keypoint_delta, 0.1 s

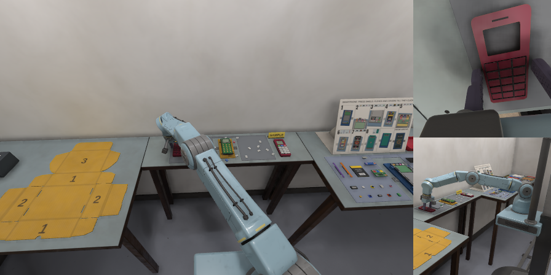R -192 708 692, 0 99 15, 100 -1 4, 62. Camera 1535, 0 68 73, 100 0 0

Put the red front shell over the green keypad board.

R501505501499500500499501500
